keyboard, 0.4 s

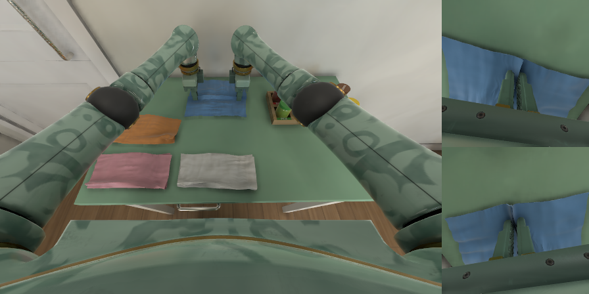R 77 451 484, 1 100 0, -1 0 -100, 7. L -109 451 486, 0 100 0, -1 0 100, 6. Base. Head 0 62. Camera 1284, 0 88 47, 100 0 0

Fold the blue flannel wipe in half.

R> d1 r6 x5 L> r6
